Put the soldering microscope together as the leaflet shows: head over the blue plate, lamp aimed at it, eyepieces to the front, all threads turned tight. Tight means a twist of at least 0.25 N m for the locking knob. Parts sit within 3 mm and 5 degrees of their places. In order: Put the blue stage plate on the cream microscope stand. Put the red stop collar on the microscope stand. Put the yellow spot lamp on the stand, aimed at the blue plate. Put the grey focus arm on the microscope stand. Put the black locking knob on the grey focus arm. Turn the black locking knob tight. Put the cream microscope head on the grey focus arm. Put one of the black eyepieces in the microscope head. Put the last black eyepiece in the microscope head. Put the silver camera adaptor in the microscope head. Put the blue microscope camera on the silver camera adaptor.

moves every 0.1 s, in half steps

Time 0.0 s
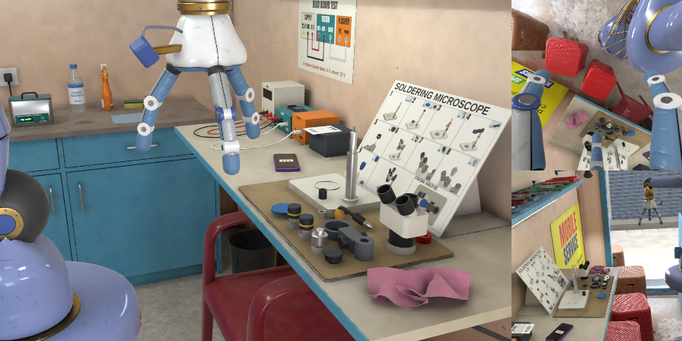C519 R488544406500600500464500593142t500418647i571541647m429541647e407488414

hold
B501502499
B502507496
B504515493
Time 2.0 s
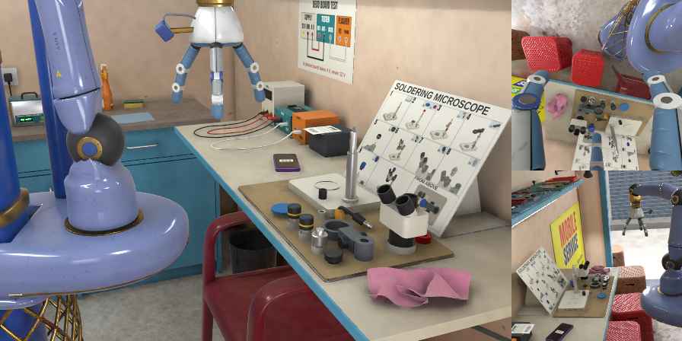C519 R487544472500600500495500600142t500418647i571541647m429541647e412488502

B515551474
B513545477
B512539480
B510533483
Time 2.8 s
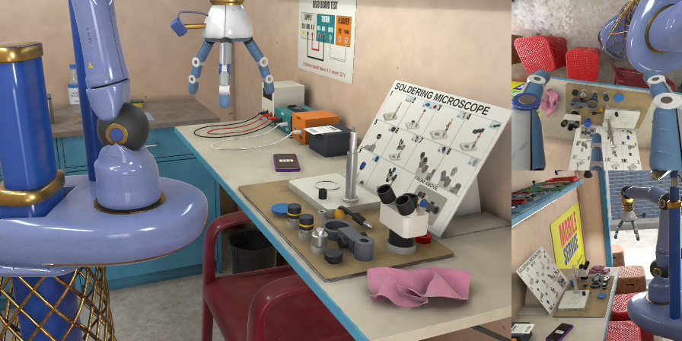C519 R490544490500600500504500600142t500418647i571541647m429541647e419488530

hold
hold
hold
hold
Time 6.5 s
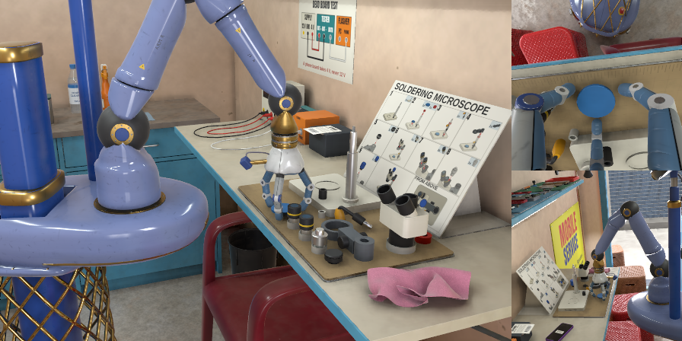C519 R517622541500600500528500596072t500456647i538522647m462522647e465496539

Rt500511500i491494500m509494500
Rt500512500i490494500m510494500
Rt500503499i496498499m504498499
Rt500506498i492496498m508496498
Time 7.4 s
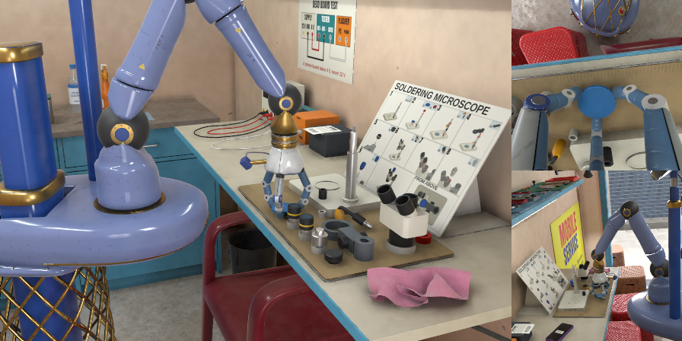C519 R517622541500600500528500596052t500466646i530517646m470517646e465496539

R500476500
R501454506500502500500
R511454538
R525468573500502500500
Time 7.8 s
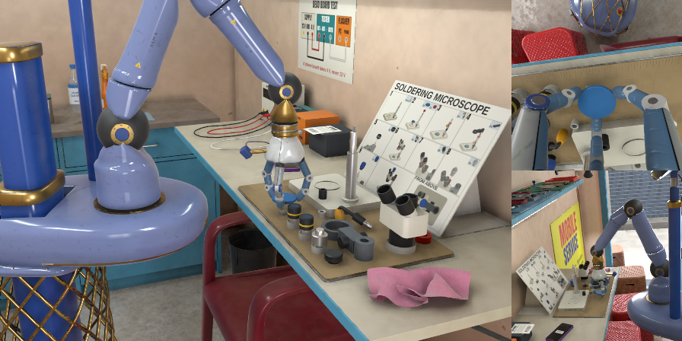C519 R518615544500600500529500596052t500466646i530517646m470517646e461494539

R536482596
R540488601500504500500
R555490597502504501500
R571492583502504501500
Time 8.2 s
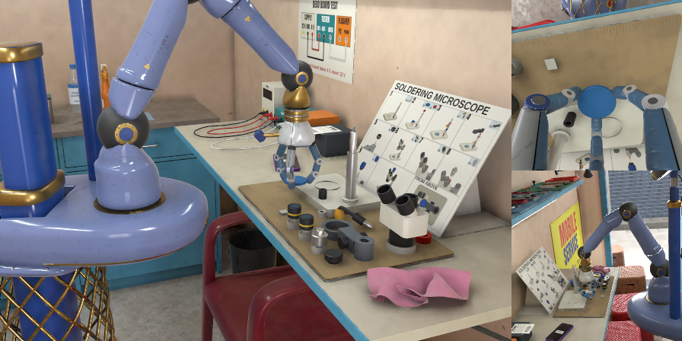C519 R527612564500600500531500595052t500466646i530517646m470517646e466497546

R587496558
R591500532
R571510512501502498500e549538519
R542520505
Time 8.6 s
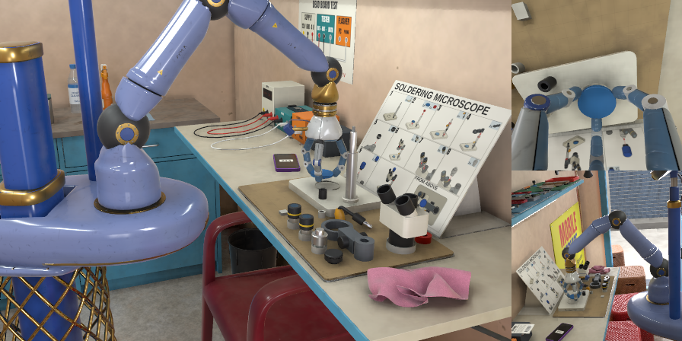C519 R544612572499600500533501594052t500466646i530517646m470517646e478506552

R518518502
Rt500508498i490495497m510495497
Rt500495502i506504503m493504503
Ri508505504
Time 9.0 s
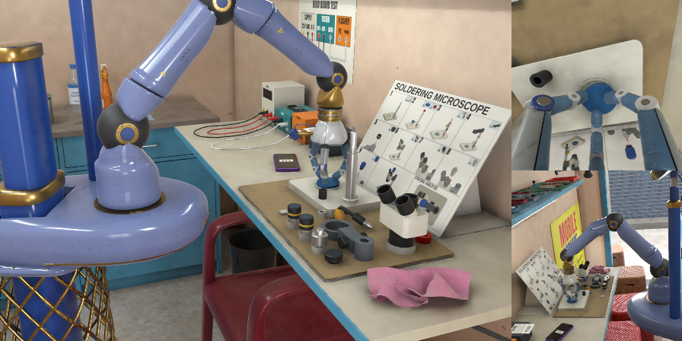C519 R546615573499600500533500594029t500475644i519511643m481511643e480508553

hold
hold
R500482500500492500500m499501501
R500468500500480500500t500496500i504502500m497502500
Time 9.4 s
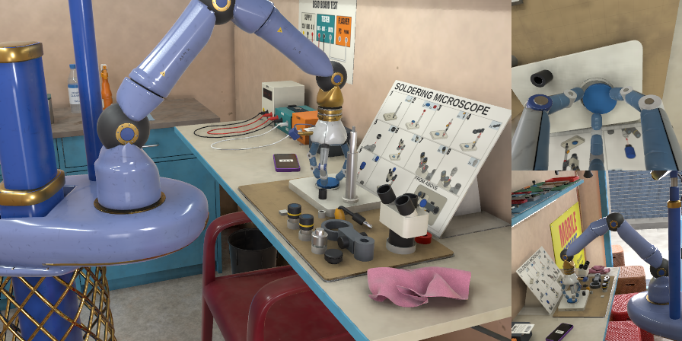C519 R546613573499600500531500595045t500469646i526515646m473515646e480507552

R500472500500458500500t500491500i508505500m492505500
R500486500500436500500t500486500i512507500m488507500
R500496500500422500500t500485500i513508500m487508500
R500498500500418500500t500490500i510505500
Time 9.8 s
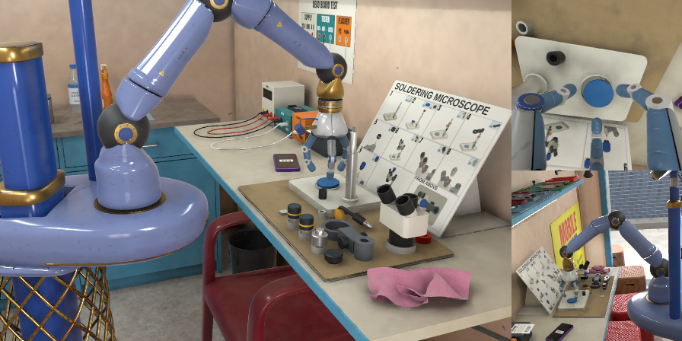C519 R546609573500600500490500600072t500455646i537522647m462522646e479506549

R500502500500424500500m495503500
R501506498500434500500
R499516497500454500500
R498522499500474500500t500498500i502501500m498501500
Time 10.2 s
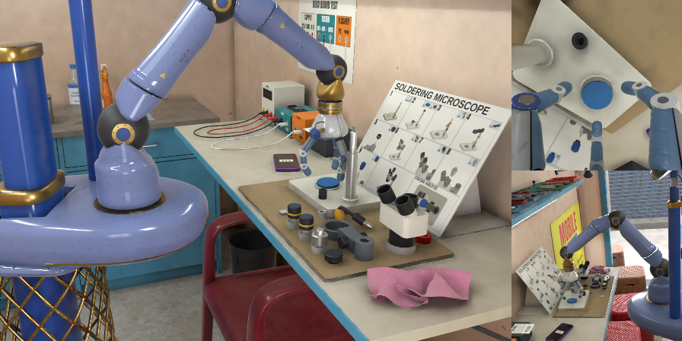C519 R546611573500600500446500584082t500451646i543524646m458525646e481507546

R499516502501490498500
R500508500t500501500i500501500m499500500
R500514500500500500500t500501500i499500500m500499500
R500526500t500503500i497499500m503498500
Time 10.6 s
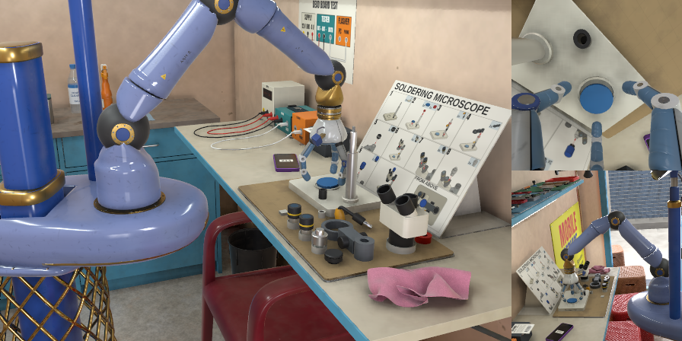C519 R546614573500600500442500582084t500450646i544525646m456525646e482507546

R500522500t500508500i493496500m507496500
Rt500512500i490494500m511494500
Rt500512500i490494500m510494500
Rt500504500i497498500m503498500
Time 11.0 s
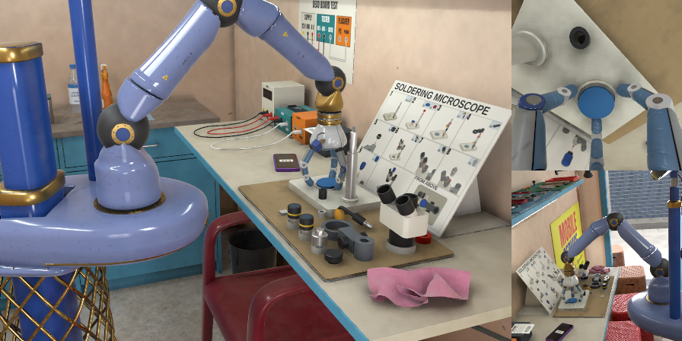C519 R546617573500600500442500582063t500461647i534520647m466520646e483508546

Rt500504499i494497499m505497499
Rt500502500i498499500m502499500
Rt500504500i496497500m504498500
Rt500502500
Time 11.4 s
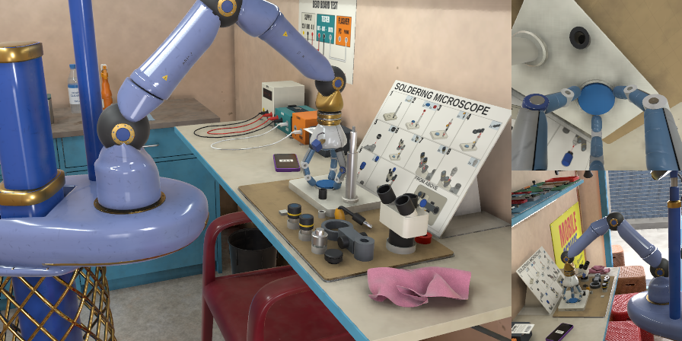C519 R546617573500600500442500582054t500465646i531518646m469518646e483508546

Rt500506499i493495498m507496498
Rt500505499i494496498
Rt500501500i497498499m504498499
Rt500496500i502502500m498501500
Rt500493500i505504500m495503500
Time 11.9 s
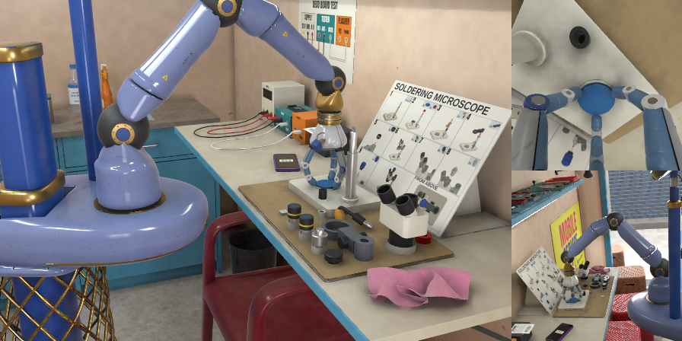C519 R546617573500600500442500582054t500465646i530517646m469517646e483508546

Rt500493500i506504500m494504500
hold
Rm498501500
hold
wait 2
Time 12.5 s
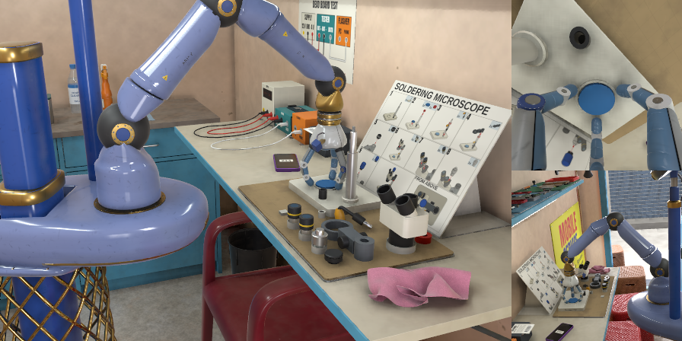C519 R546617573500600500442500582066t500459646i535521646m464520646e483508546

R500472500
R500440500
R500410500
R500392500
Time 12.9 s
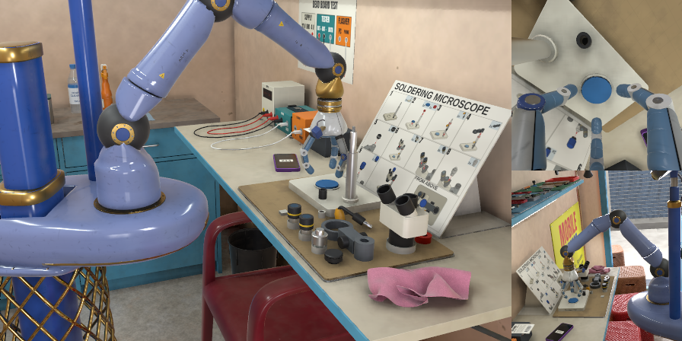C519 R546606573501600500442500582066t500459646i536521646m464520646e479505545

R500382500
R501378498500502500500t500502500i498499500m502499500
R502380489499512502500t500504500i496498500m504498500
R504388479499528502500t500504500i496497500
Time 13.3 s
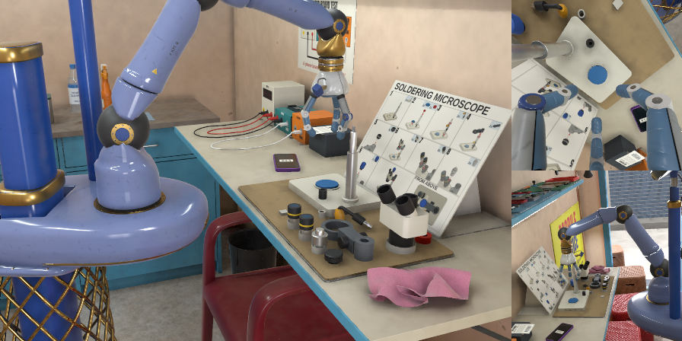C519 R546581572501600500445500584063t500461646i534520646m466519646e471500543

R506420461497552501500t500504500i496497500m504498500
R507454445496574500500i496497499m504498499
R509478434493586500500i499499500m501499500
R510490433494588498500t500502500i497499500m503498500
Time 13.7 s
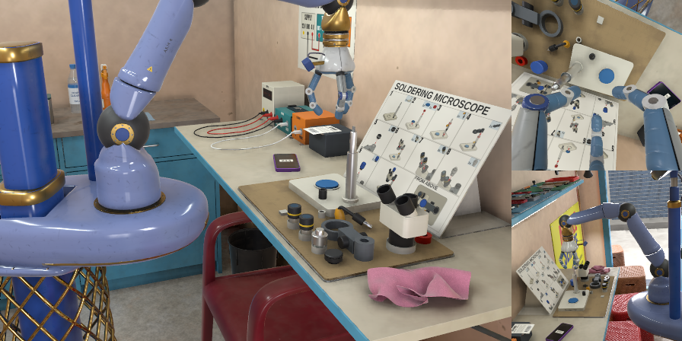C519 R547569562501600497490503599054t500465646i530517646m470517646e469498542

R510496435495588497500t500506499i493496499m507496499
R509498434493588496500t500500501i501500500m500500501e501500503
R509498434493588496500t500498501
R509498434493588493500
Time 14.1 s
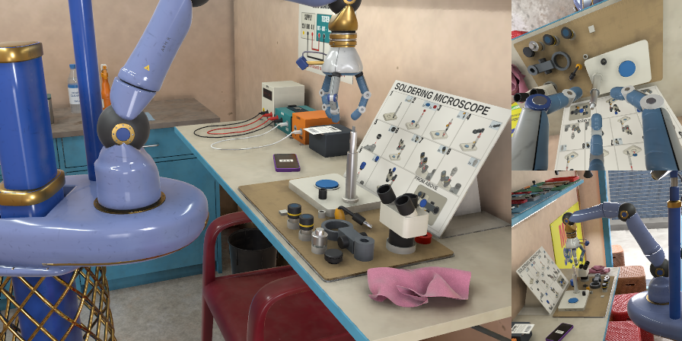C519 R549569548500600493551506586050t500466647i529516646m472516647e469498541

R509496434493588493500t500499500
R509496434494588491500m499501500
R509498434494586491500
R509496434492586490500
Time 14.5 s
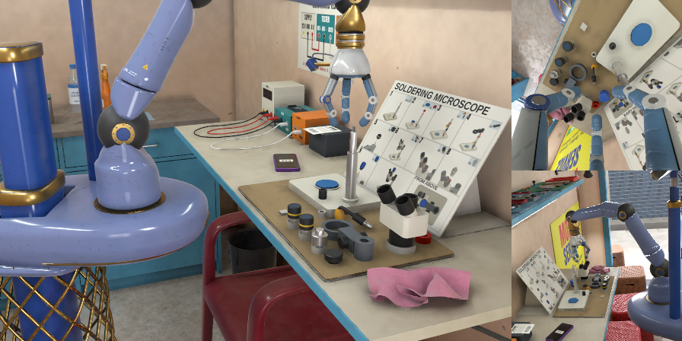C519 R551568534500599489592505538053t500465647i530517646m470517647e470499540

R511496434493588488500
R521498433494586487500
R543502428499582487500
R567506429501574487500
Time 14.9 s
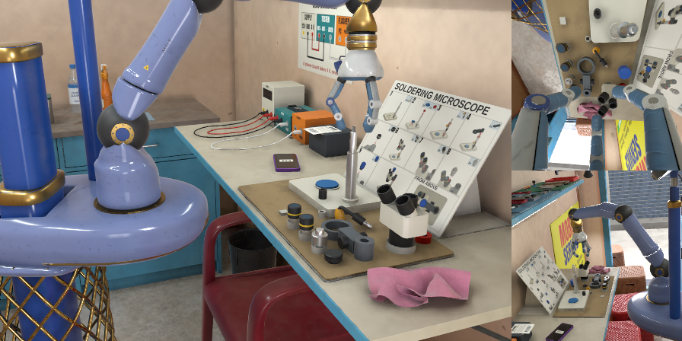C519 R556568520500599486597497477054t500465647i530517646m470518647e476502539

R590510437508552488500
R602514448511530490500
R593524462510514492500
R579534472509506494500
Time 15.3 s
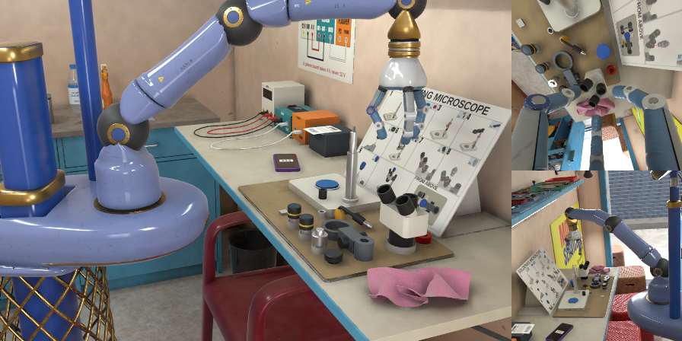C519 R575571509502600492587495451054t500465647i531517646m470518647e495519531

R568540482508504495500
R557568484
R547598490503500499500e549622465
R531612496501500503500e523570493
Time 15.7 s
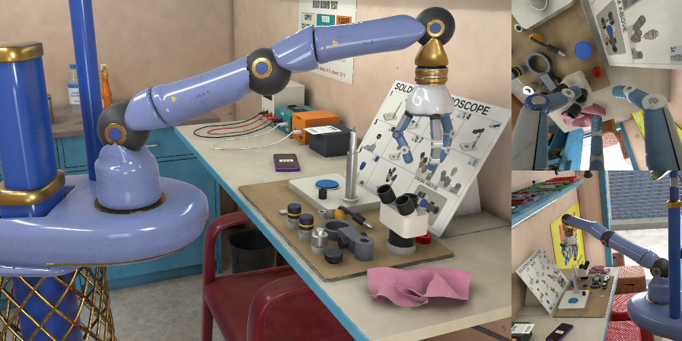C519 R587585505503600496586495448054t500465647i531517646m470518647e508544521

R519618500498500503500e509518515
R510612504498500503500e504506524
R507604504498498503500
R506580502496498502500
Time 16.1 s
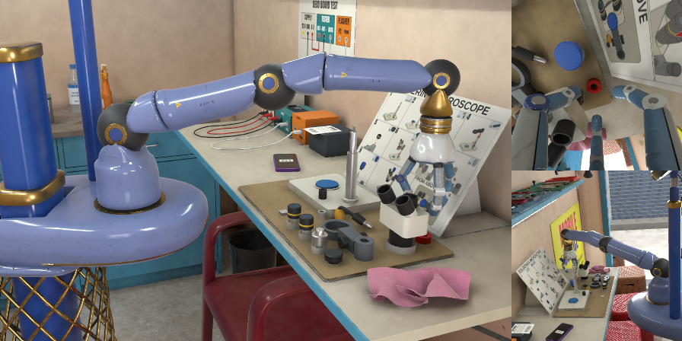C519 R589609505499600494585498448054t500465647i531517646m470518647e510550524

R506554502
R503526502
R503510499500500500500
R500500500
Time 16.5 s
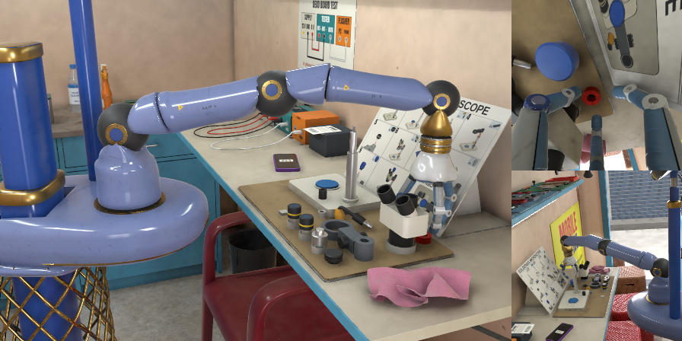C519 R590616506499600493586498449054t500465647i531517646m470518647e511553525

hold
hold
R498506496
R495514492
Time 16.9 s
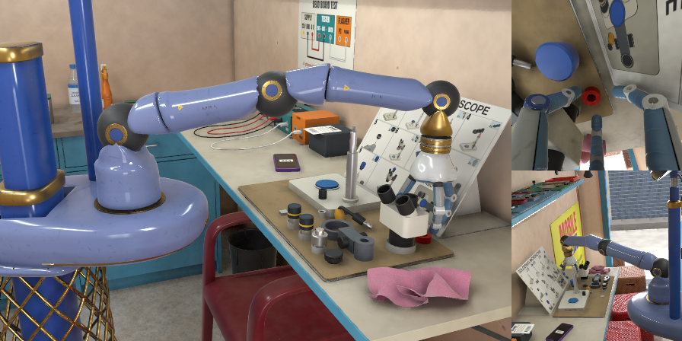C519 R590617505498600493586498449054t500465647i531517646m470518647e511552525

R497522493
R500526496
R501524498i500501501
R501516498
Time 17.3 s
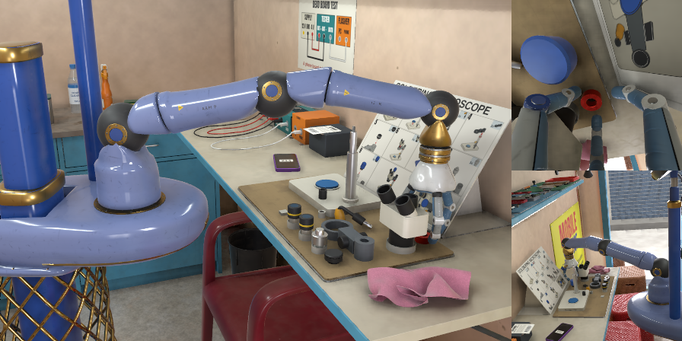C519 R590621504499600493586498449052t500465647i529516646m470518647e511553525

hold
Ri503503501
hold
Rt500503500i499501501m503498500
Rt500509500i494497501m508495500
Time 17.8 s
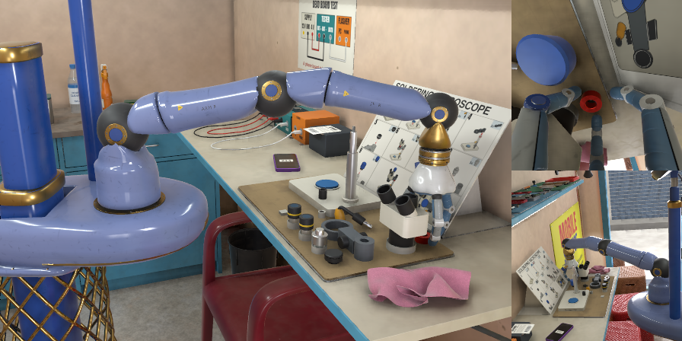C519 R590622504499600493586497449050t500466647i527515646m470517647e511553525

Rt500513500i490495501m511494500
Rt500513500i489494500m511494500
Rt500507500i488493500m509495500
Rt500504498i496498498m505496497
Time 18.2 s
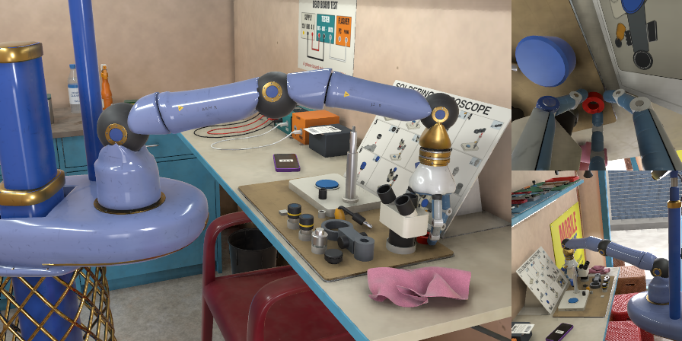C519 R590622504499600493586498449030t500476648i516509647m478515649e511553525

R500502500t500508496i493496495m510491494
Rt500514493i489494491m516488490
Rt500515493i488493492m517487490
Rt500513495i492496496m514488493
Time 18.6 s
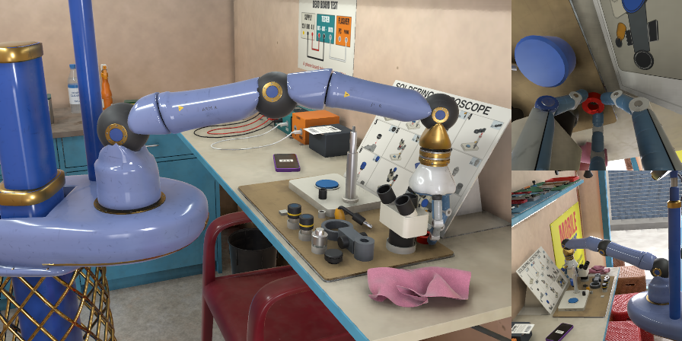C519 R590622504498600493586498449026t500476647i513507644m480514647e511553525

Rt500510496i495498498m511489494
hold
Rm511488494
R500496500
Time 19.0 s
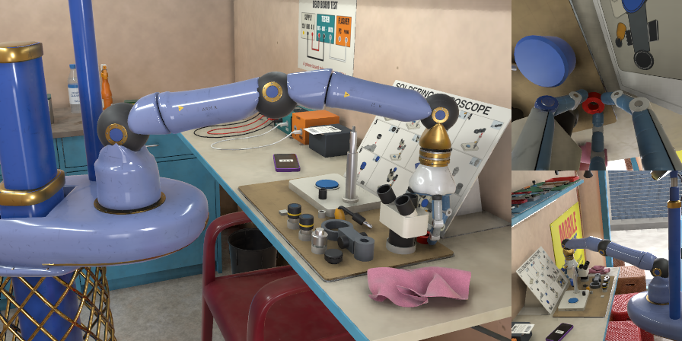C519 R590622504498600493586498449027t500476647i514508645m479514647e511553525

R499478502
R497454501
R496430502
R497412505
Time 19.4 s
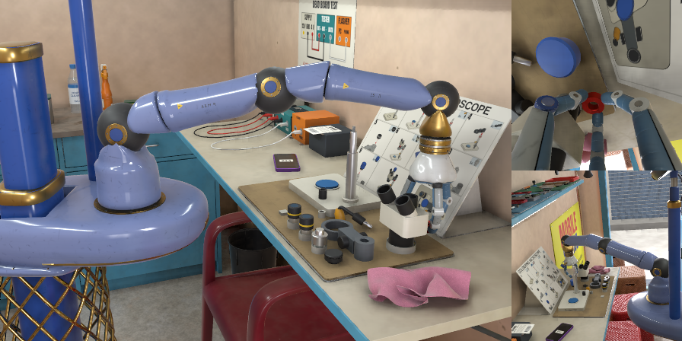C519 R589614505499600493586497449027t500476647i514508645m479514647e510550525

R494404520499502502500t500512495i494497497m512487493
R488404537t500513494i493496496m513486492
R479416563501502503500t500514494i491495496m515485491
R473428580t500515494m516485491
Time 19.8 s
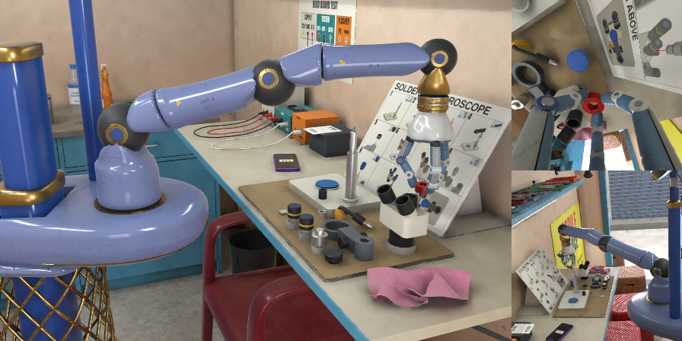C519 R587595512498600493585498448027t500476647i513508645m479513647e509544527

R469438589501502503500
R468442591501504503500
R462444590
R453444584501504503500
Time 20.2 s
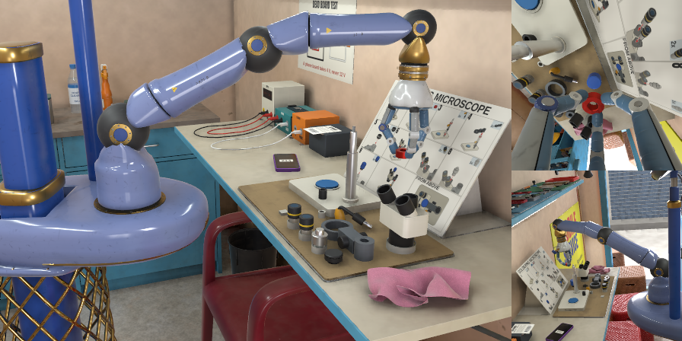C519 R581582531497600493584499446027t500476647i513508645m479513647e502529539

R440444576
R430446565502504504500
R419450548
R418460536i492494496m515484491
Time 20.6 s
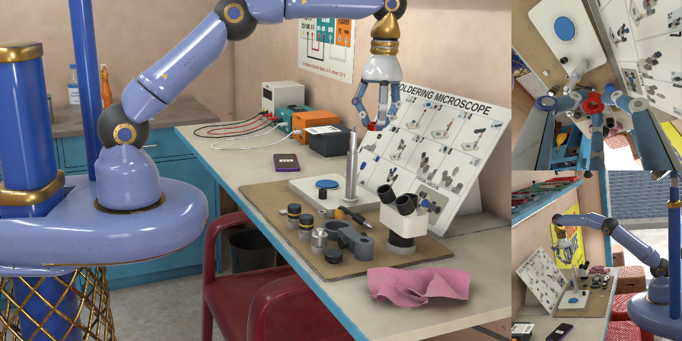C519 R567572544496600494583500444027t500477647i513508645m479513647e488513548

R437482521501502503500
R464504512
R485510505
hold
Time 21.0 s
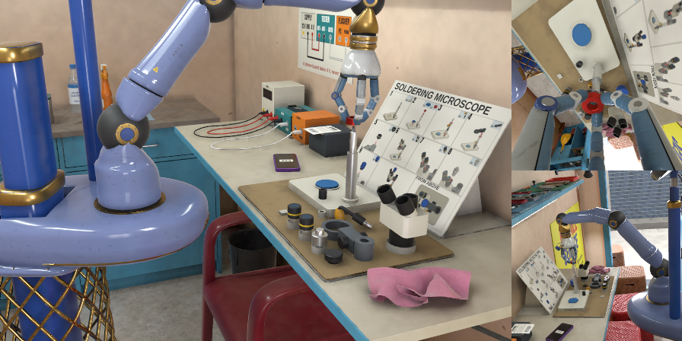C519 R558570548495600494583501444027t500476647i513508645m479513647e479506549

R498500499t500515493i493495496m516485490
hold
hold
hold
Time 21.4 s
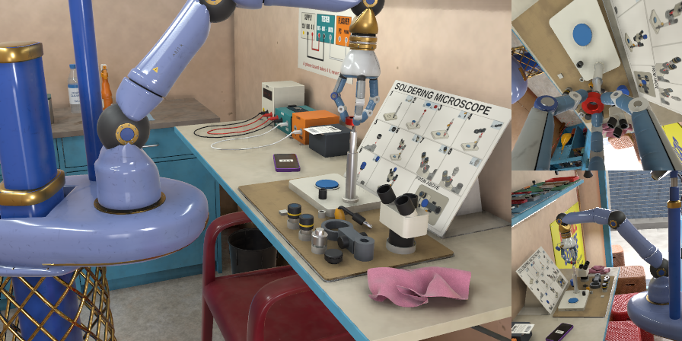C519 R557570548494600494583501444027t500476647i513508645m479513647e479506549

R504498500502500501500
R507500500i494495497
R504506500503500499500
R502514501
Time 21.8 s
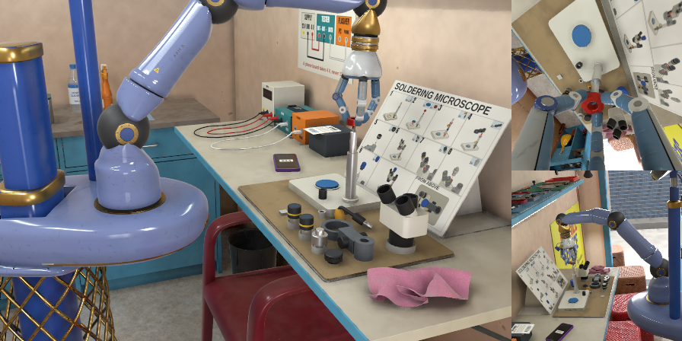C519 R558571548494600495583502444027t500476647i513507645m479513646e480507549

R500522500
R500528500
R500532500
R498532499
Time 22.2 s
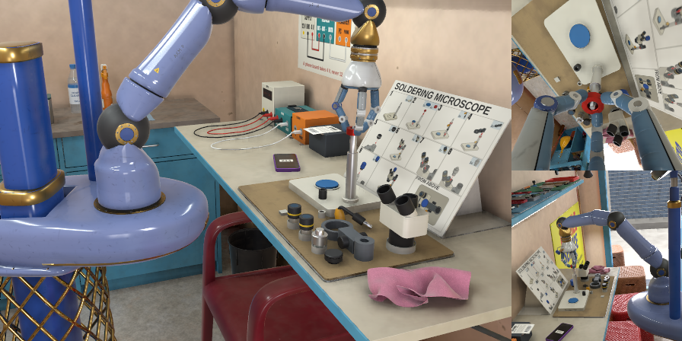C519 R558577548494600495583502444027t500476647i514507645m479513646e481507549

R500532500
R500532500
R500532500
R500530500
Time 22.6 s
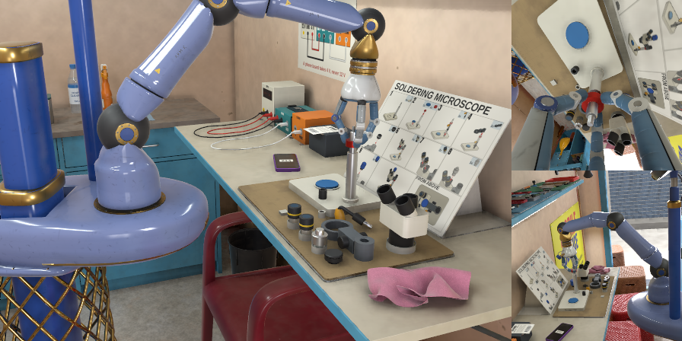C519 R558584548494600495582502444027t500476647i514507645m479513646e481508549

R500522500t500516493i494496497m515484490
R498514499
hold
hold
hold
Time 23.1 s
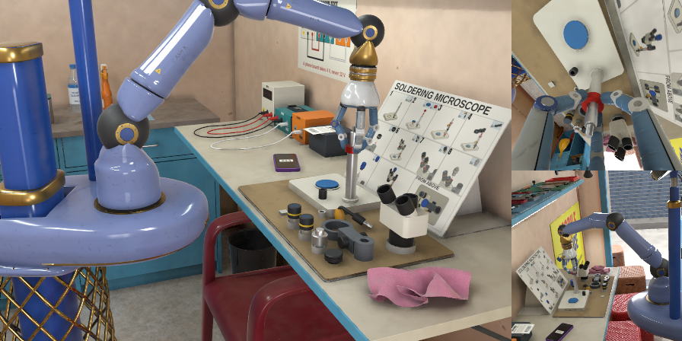C519 R558587548494600495583502444027t500476647i514507645m479513646e482508550

R500500500t500508497i497498499m508492496
Rt500501500i499500500m501500500
Rt500499500i501500500m499500500
Rt500499500i502501500m499500500
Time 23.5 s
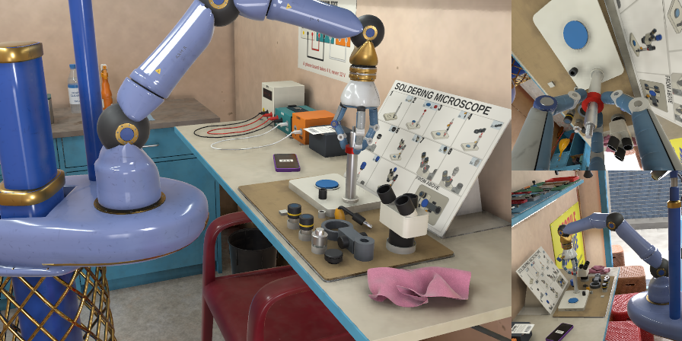C519 R558587548494600495583502444030t500474647i515508646m478514647e482508550

Rt500498500m498500500
Rt500498500i503501500m498501500
Rt500493499i510506500m494503499
Rt500495500i511506501m496502500
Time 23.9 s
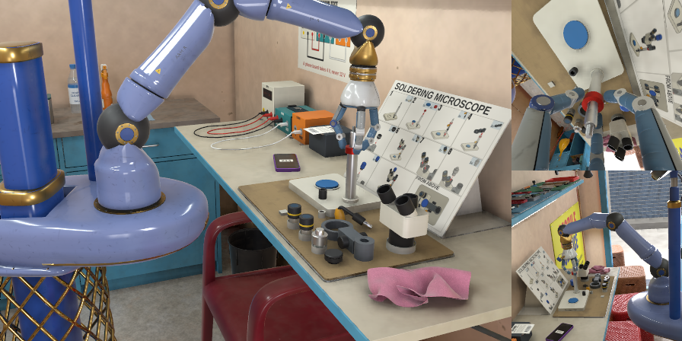C519 R558587548494600495583502444041t500469647i521511646m474516646e482508550

Rt500498500i509505501m498501500
hold
R500486500i502502500
R500462500i501501500
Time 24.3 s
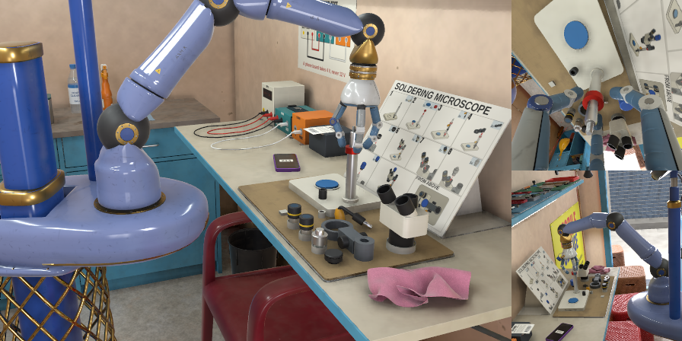C519 R558585548494600495583502444047t500469647i527515647m473516647e482508550

R498436496501506498500t500506500i495498500m504497500
R494414491502514497500i496498500
R487420483504532493500t500506500i496498500m504497500
R481450471508556488500t500502499m501499499
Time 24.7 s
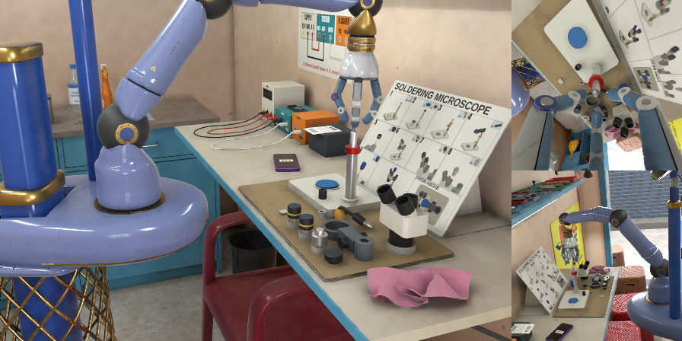C519 R557570546498600498572500431036t500475647i523513647m477513647e477504548

R473480464511572486500t500505498i494496498m506497498
R471494460515576484500t500501500i498499500m502499500
R471498460517576485500t500502500i498499499m502499500e443466485
R471500460519576489500t500505499i494497498m505497498
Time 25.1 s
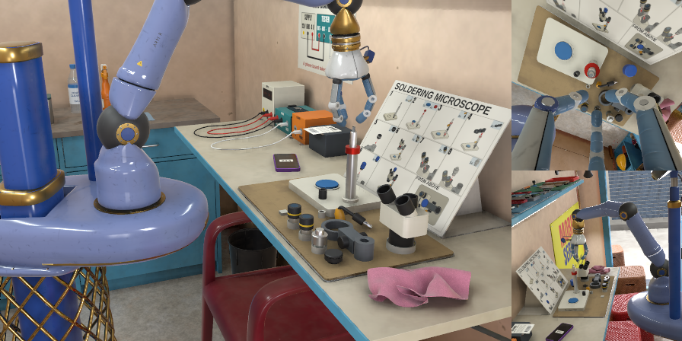C519 R551568538510599507525504403030t500478646i520511646m480512646e466497544

R473500461523576491500t500499501i501500501m500500501
R473500461524576492500t500497501
R473508461526574493500
R471526463528572497500
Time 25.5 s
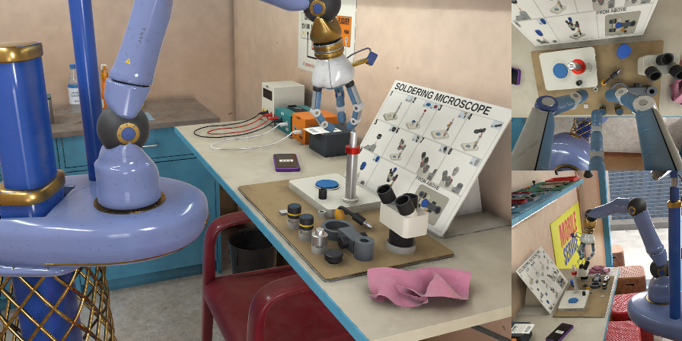C519 R546570530522596516473522406031t500476647i520511647m480512647e456492539

R480556468525558497500
R489588481517538499500
R496608491507520500500
R499616497
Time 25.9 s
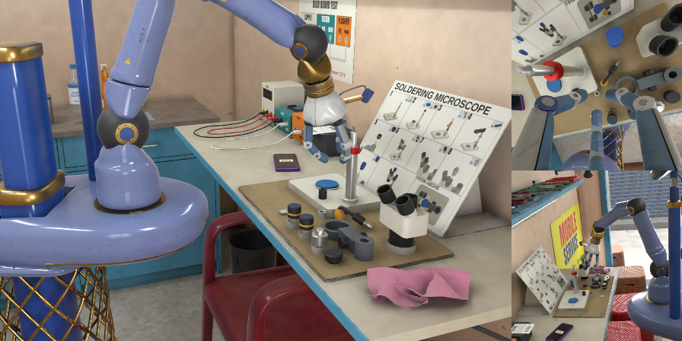C519 R544588526527594521450532419032t500476647i521512647m480512647e457492538

R502614501
R503608502
R503590502
R502566501
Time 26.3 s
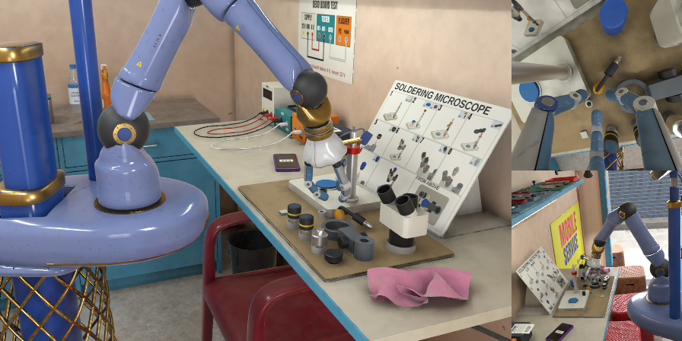C519 R545609527527594520450532419032t500476647i521512647m480512647e469498539

R500540500
hold
hold
hold
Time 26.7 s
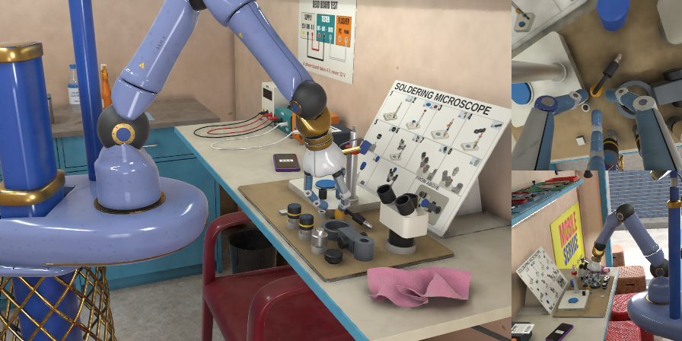C519 R544613527527594520451532419032t500476647i521512647m480512647e472499539

hold
R501506503
R502512504
R507518504
